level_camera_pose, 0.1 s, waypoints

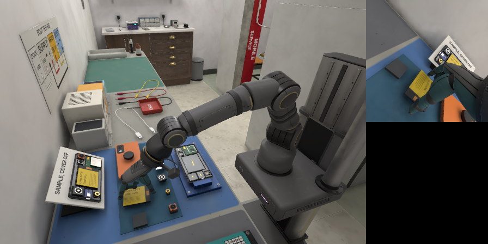R -126 481 373, 0 100 0, -97 0 -23, 55, tips 13 -7 104, 13 85 105, 6 36 63. Base. Camera 503, 1 54 84, 100 -1 0
R468620343500600500403500477055t500500500i500500500m500500500 B500500500

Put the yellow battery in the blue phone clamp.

R468621343499600500403499478055 B501500501
